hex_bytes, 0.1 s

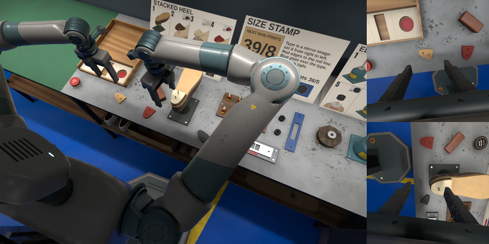R -124 741 440, 1 100 -1, 55 1 84, 80. L -394 801 582, 1 100 0, 92 -1 -40, 78. Camera 991, -7 91 40, 100 7 0

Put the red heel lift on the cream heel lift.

9077C78D27FE7F98016037B16F78487F88018F5646
